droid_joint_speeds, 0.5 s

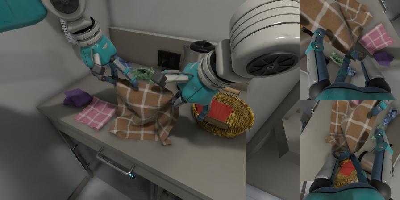R joints 63 29 -82 105 36 -60 121, 435 10 302, 42 38 -83, 88 -41 26, 0, tips 0 -6 123, 75 0 122, 0 8 123, -75 0 122. L joints 40 42 -46 103 50 -82 39, 482 199 303, 27 -15 -95, -92 24 -30, 0, tips 0 7 125, 76 0 121, 0 -5 127, -75 0 122. Torso joints 559. Base. Head 13 41. Camera 158 18 531, 73 16 -66, 22 -98 0

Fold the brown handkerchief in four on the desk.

[-0.09, -0.06, -0.03, -0.26, -0.18, 0.14, -0.04, 1.00, 0.000, 0.000, 0.000, 0.000, 0.000, 0.000, 0.000, 0.000, 0.000, 0.000, 0.000, 0.000, -0.01, -0.13, -0.05, -0.29, -0.16, 0.26, -0.10, 1.00, 0.000, 0.000, 0.000, 0.000, 0.000, 0.000, 0.000, 0.000, 0.000, 0.000, 0.000, 0.000, 0.000, 0.000, 0.000, 0.000, 0.00, 0.00]
